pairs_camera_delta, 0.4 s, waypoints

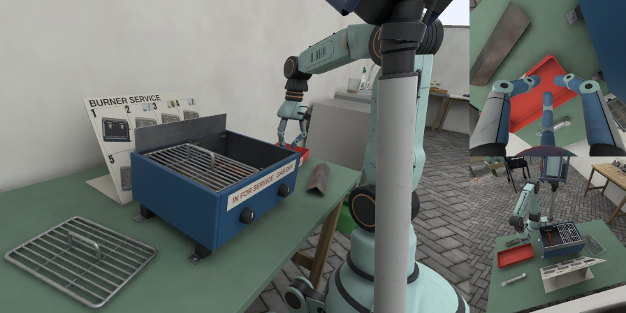R 181 -45 926, -10 96 28, -98 -14 13, 26, tips 0 -22 146, 18 10 146, -18 10 146. Base. Camera 1173, 10 -93 -36

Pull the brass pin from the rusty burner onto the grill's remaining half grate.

position x=-58 y=-35 z=-40 rotation rx=+3.4 ry=-9.4 rz=+1.4 grip=-16 thumb thumb_x=+0 thumb_y=+3 thumb_z=+0 index index_x=-2 index_y=-2 index_z=+0 middle middle_x=+2 middle_y=-2 middle_z=+0
